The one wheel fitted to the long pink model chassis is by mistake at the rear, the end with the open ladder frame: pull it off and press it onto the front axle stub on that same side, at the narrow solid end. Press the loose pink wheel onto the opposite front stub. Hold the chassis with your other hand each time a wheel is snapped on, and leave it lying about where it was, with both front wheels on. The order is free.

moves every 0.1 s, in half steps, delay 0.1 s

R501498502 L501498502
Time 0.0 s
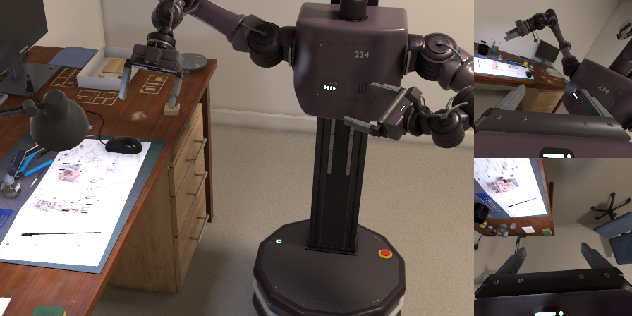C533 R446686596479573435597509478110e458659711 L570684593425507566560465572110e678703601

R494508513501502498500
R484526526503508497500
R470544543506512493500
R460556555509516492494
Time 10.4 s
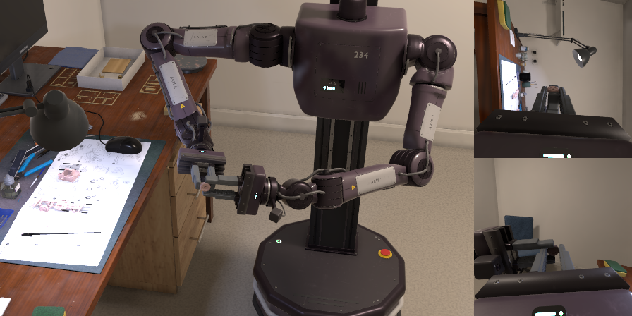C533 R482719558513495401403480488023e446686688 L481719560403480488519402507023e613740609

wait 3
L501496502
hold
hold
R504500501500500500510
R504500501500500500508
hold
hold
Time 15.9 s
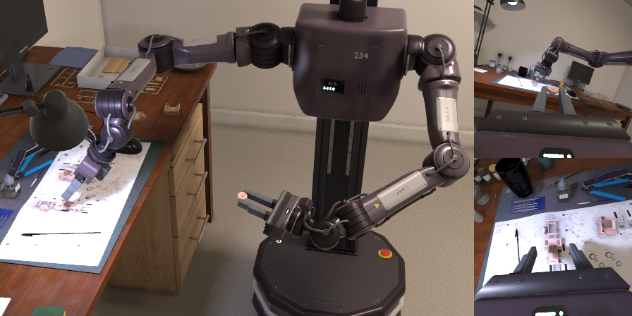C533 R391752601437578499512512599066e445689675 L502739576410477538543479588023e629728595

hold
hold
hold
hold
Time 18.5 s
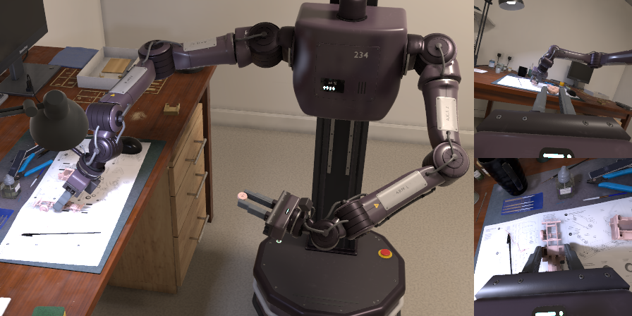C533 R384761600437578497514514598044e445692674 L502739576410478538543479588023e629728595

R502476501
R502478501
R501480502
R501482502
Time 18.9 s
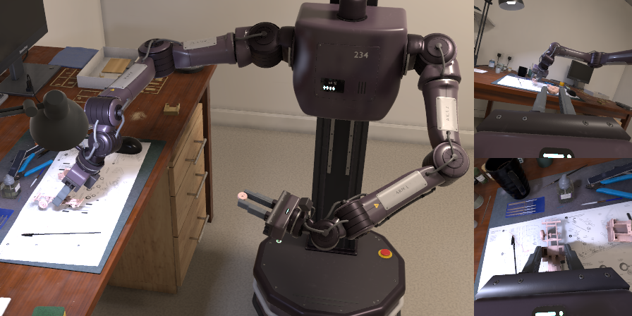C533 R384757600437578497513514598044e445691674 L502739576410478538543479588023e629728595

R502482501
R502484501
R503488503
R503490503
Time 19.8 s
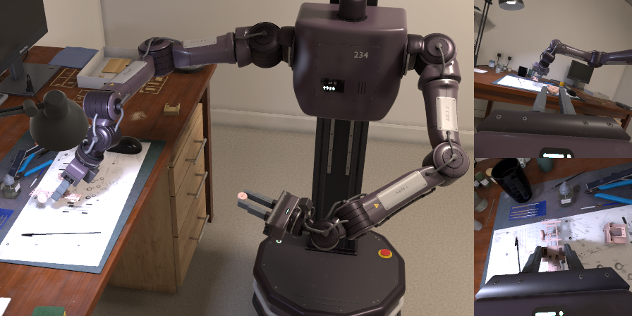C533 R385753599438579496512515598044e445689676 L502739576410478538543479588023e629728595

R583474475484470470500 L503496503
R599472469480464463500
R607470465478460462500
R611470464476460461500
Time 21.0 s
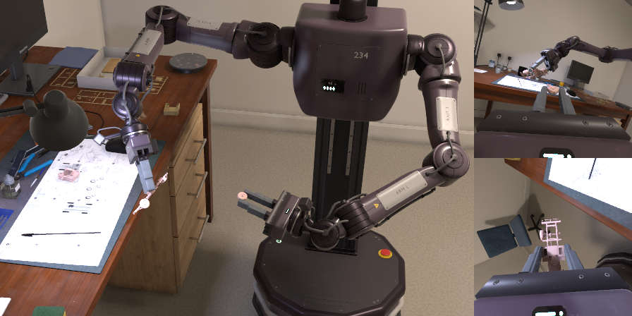C533 R453736578534569436475572564044e448676697 L502739576410478538543479588023e629728595

R611476471464476473500
R604478473464480474500 L499498502
R590482479469484478500 L485492508
R572486484476486482500 L470488516
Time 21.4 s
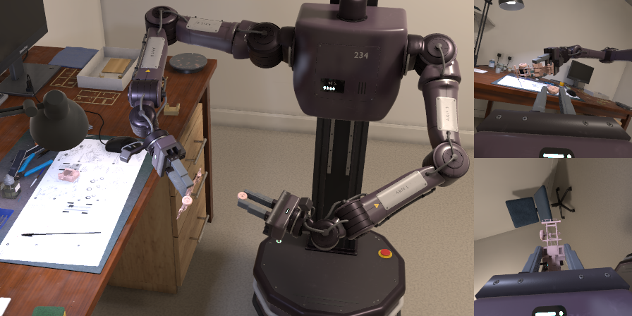C533 R473732572555545430482589543044e448677696 L502739576410478538543479588023e629728595

R552490488483490488500 L465486519
R535492494488494492500 L466488517498498499500
R520494498 L471490514
L477492514
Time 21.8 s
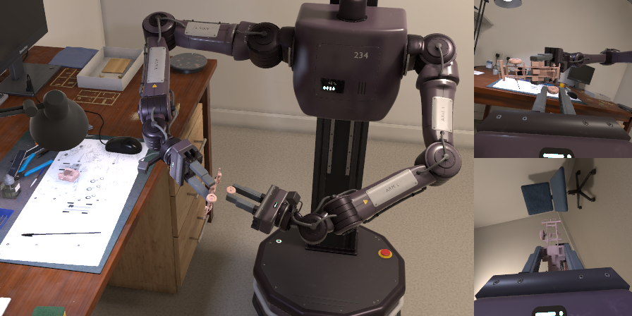C533 R485730569565529429488595528044e447680692 L494737579410478538542480588023e623727595

L483492509
L485492508
hold
L499498502
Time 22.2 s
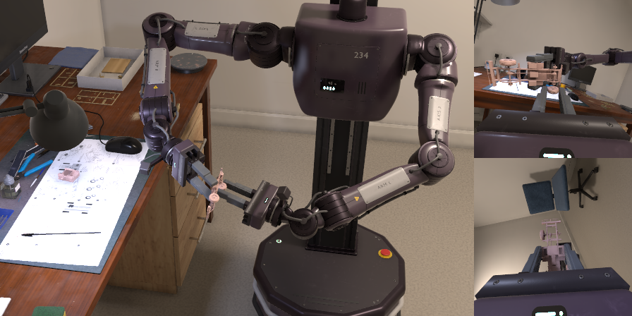C533 R486730569565529429488595528044e447680692 L489735581410478538542480588023e620727595

hold
hold
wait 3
L503494503
L501492504
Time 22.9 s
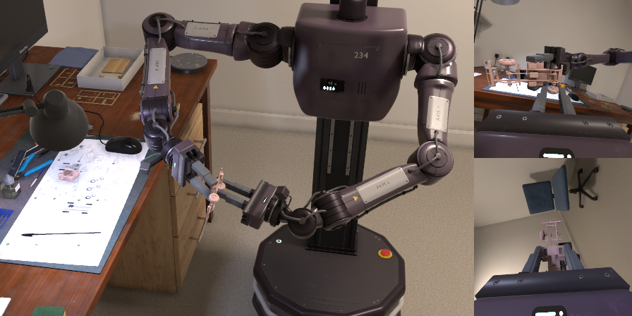C533 R486730569565529429488595528044e447680692 L489735581410478538542480588023e619727595

L501494502
hold
L502496501
L502494501
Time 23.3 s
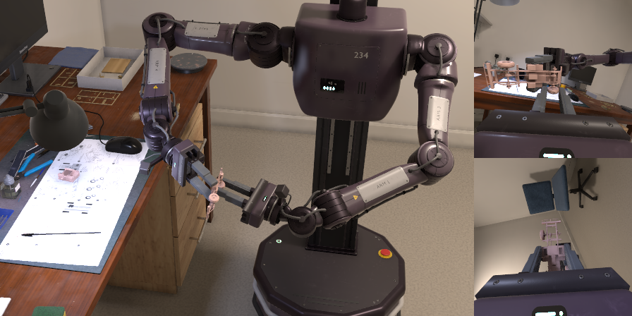C533 R486730569565529429488595528044e447680692 L489734582410478538542480588023e620727595

L504494501
L504494501
L504492501
L502490499
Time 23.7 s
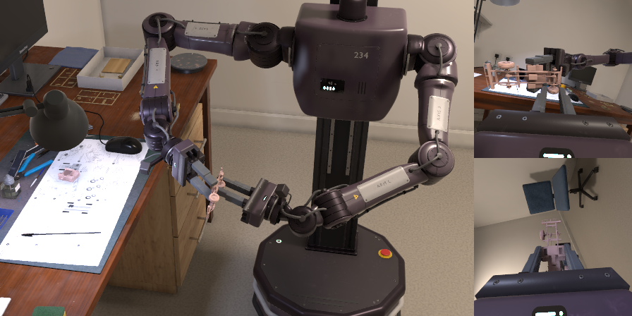C533 R486730569565528429489595528044e447680692 L489734581410479538542480588023e620727595

hold
hold
L504494501501500502500
hold
hold
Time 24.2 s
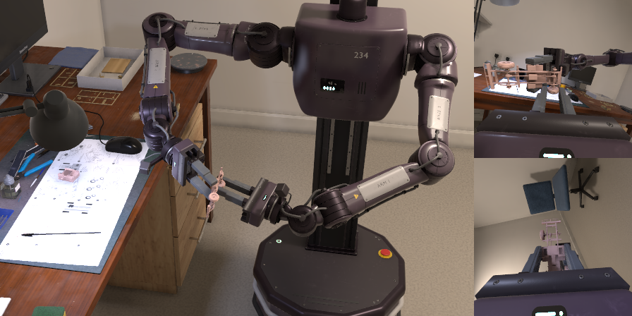C533 R486729569565528429489595528044e447680692 L489733581410479538542480588023e620727595

L501498502
L501502504
hold
hold
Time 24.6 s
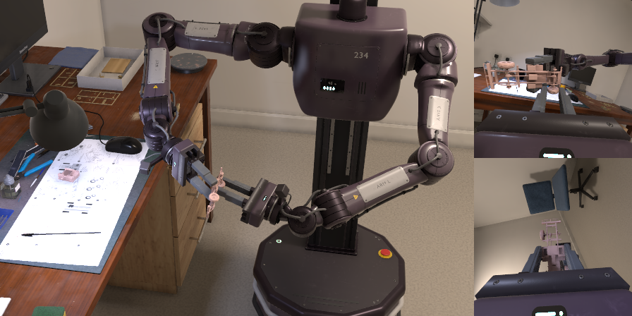C533 R486729569565528429489595528044e447680692 L489734581410478538542480588023e620727595

L502498501
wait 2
L502496501
L504492501
L504490499
hold
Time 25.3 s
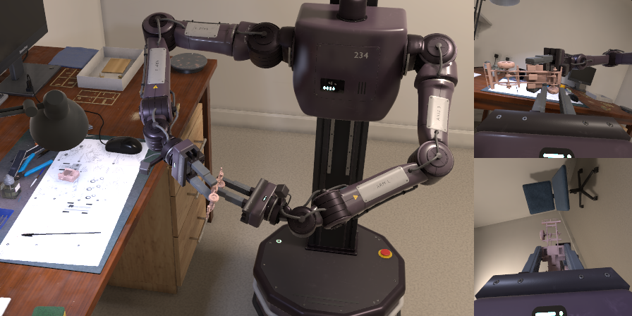C533 R486729569565528429489595528044e447680692 L489734581410478538542479588023e620727595

hold
L502494501
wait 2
L501498502
L501500504
L501500502
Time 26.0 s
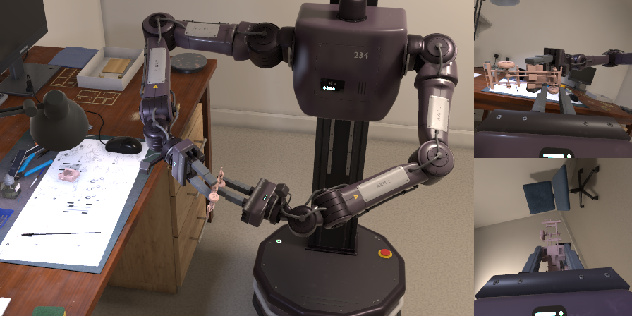C533 R486729569565528429489595528044e447680692 L489733581410478538542480588023e620727595

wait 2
L504498501
hold
L504496501
L502494501
L502490499
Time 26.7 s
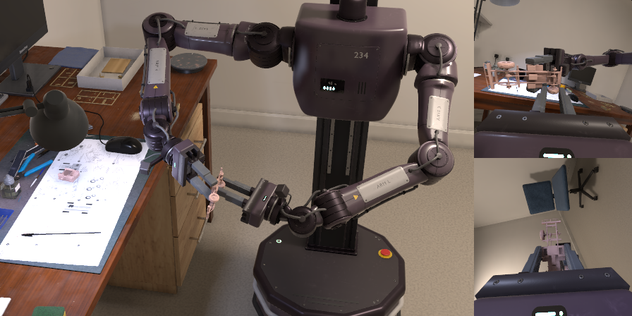C533 R486730569565528429489595528044e447680692 L489734581410478538542480588023e620727595

hold
hold
hold
L501498502
L501500502
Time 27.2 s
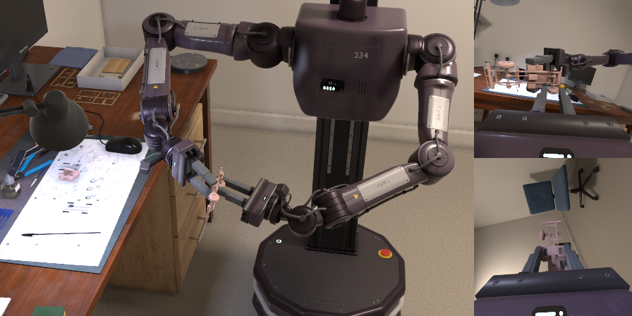C533 R486729569565528429489595528044e447680692 L489733581410479538542480588023e620726595

L501500502
hold
L502498501
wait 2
R503500503 L504496499
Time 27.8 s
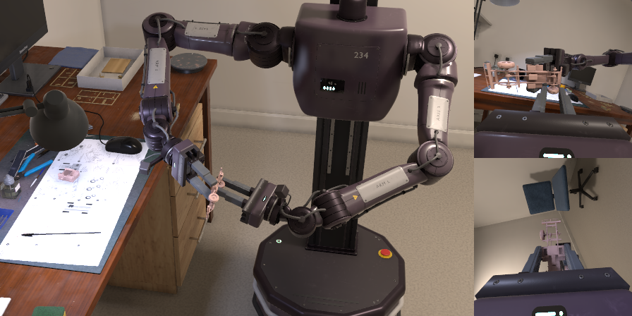C533 R486730569565528429489595528044e447680692 L488734581410478538543480588023e619727595

L504494499
L504490499
hold
hold
hold
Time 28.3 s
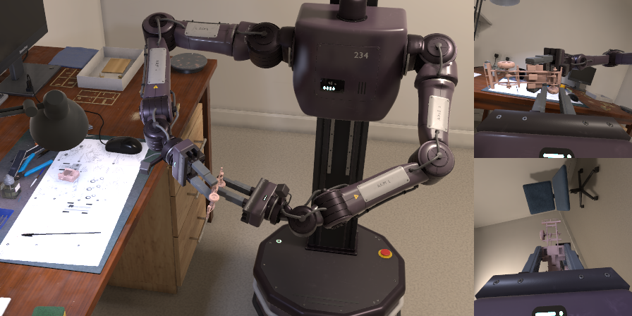C533 R486729569565528429489595528044e447680692 L489734581410479538542479588023e620726595

L502496501
L501500502
hold
L504498501
hold
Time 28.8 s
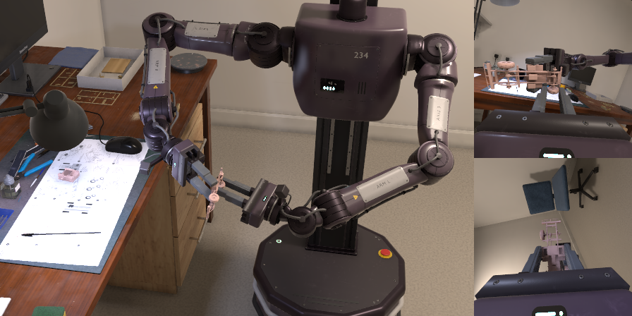C533 R486730569565528429489595528044e447680692 L489734581410478538542480588023e619727595

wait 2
L504496499
L502492499
L502490499
hold
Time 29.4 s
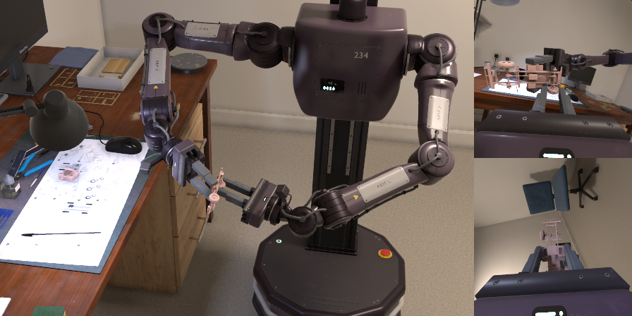C533 R486729569565528429489595528044e447680692 L489734581410478538542479588023e620726595

hold
hold
L502496501
L501500502
hold
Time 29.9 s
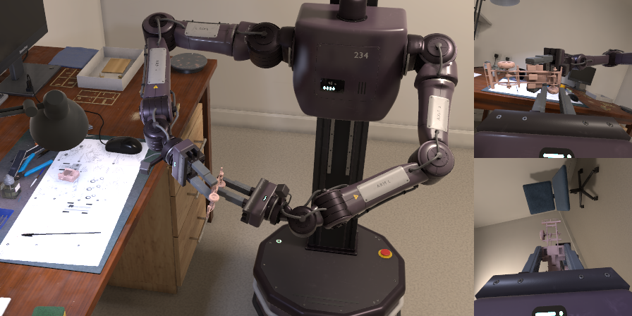C533 R486730569565528429489595528044e447680692 L489734581410478538542480588023e619727595

L502498501
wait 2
L504498501
hold
L502494499
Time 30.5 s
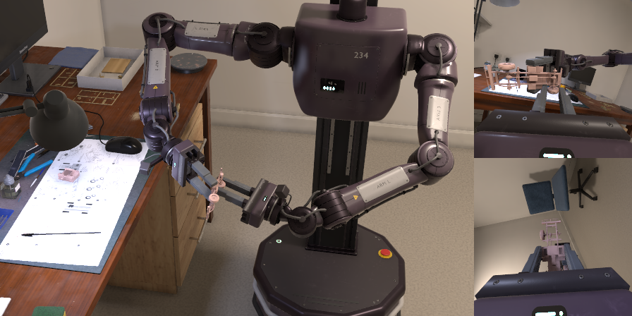C533 R486730569565529429488595528044e447680692 L489734581410478538542480588023e619727595

L502492499
hold
hold
L503496503499500502510
L503498505499500502503
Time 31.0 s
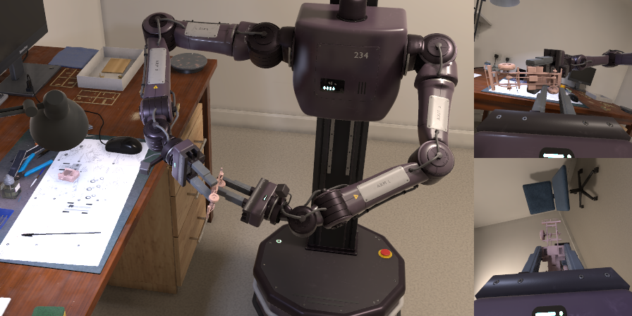C533 R486730569565528429489595528044e447680692 L489733581410478538543480588023e620726595

hold
hold
hold
L503498497500498500500
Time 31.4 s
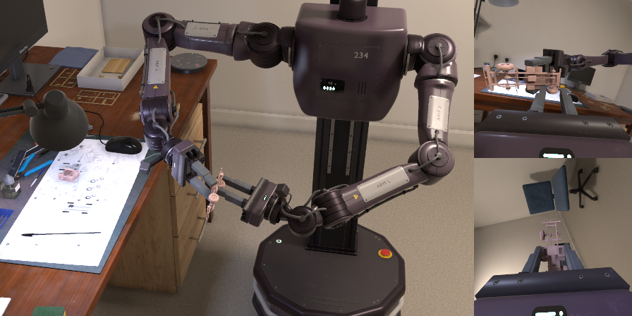C533 R485730569564529429488595528044e447680692 L489733582411478539543480588033e620727595

hold
hold
L509498498
L518500495
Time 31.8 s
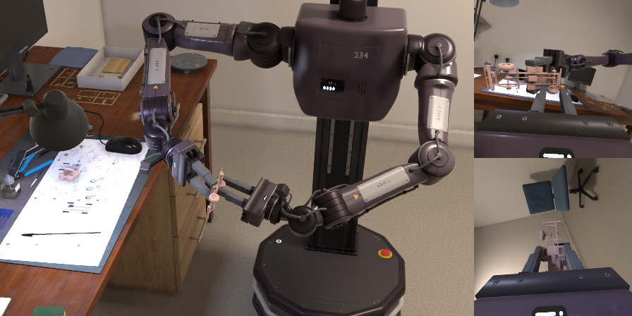C533 R486730569565528429489595528044e447680692 L489733581410478538543480588026e620727595

L531504488
L539508480500498500504
L532500470502494499500
L518488453503488497500
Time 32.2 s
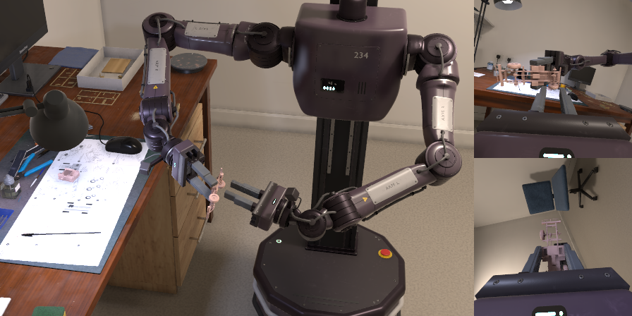C533 R486730569565529429488595528044e447680692 L495734578410478537541480589026e624727595

L506476433504480495500
L495466419504474493500
L489468432502476492500
L487476452501482496500
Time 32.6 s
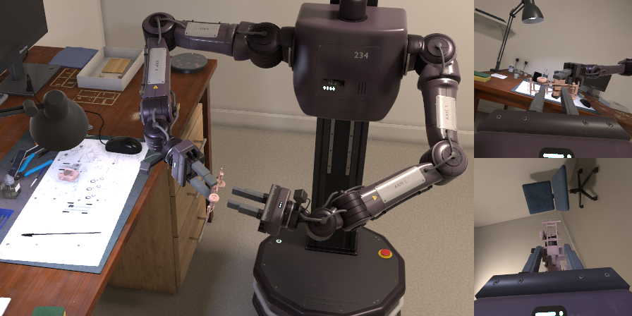C533 R486730569565529429488595528044e447680692 L495729562404481522526475593030e627725593

L484486478
L480492498
L480494504
L479494506
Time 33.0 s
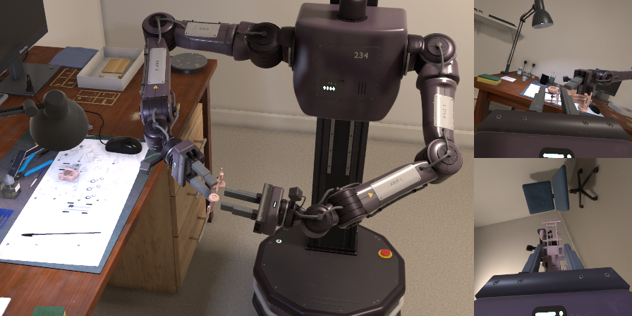C533 R486730569565529429488595528044e447680692 L490726558403482516520475595030e622724593

L482496505
L486494506
L493496504
L497496503
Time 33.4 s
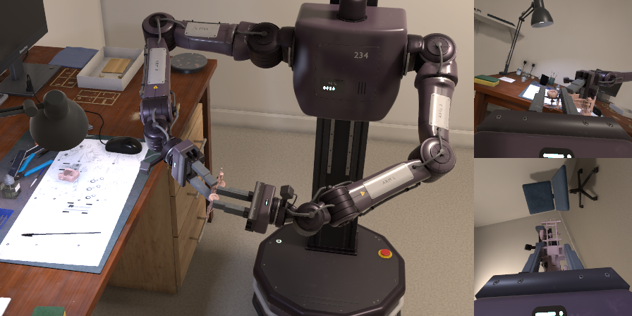C533 R486730569565529429488595528044e447680692 L486726559403482516520475595030e619723593

hold
hold
L502498501501500498485
hold
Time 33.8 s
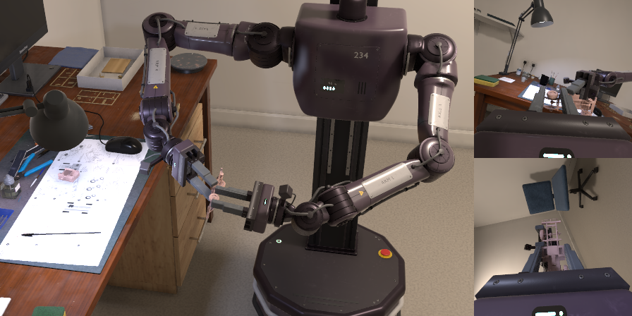C533 R486730569565529429488595528044e447680692 L486726559403482516520475595030e618723593

hold
L503498503
hold
hold
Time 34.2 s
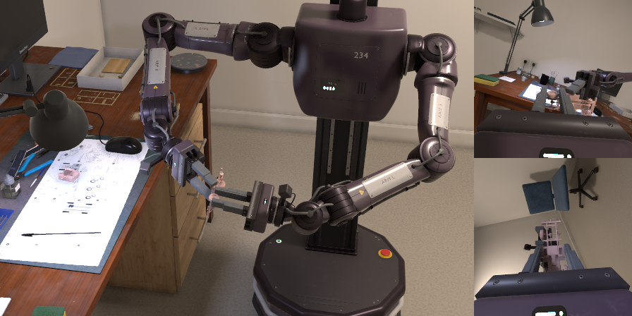C533 R486730569565529430488595528044e447680692 L486726559403483516520474595023e619723593

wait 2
L502494501
L504488501
L504486499
L505484497
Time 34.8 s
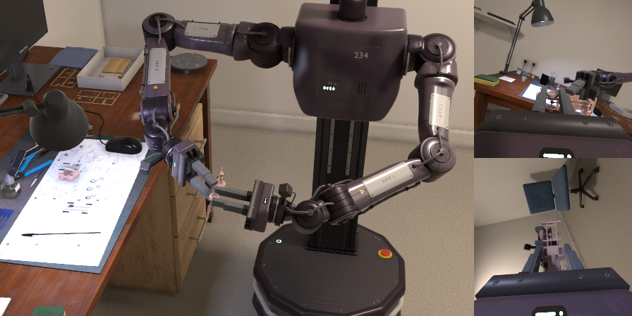C533 R486730569565528429488595528044e447680692 L486724558403483516520474595023e619722592

L507490498
L511492499
L526498497
L540504499499500502500e525512506
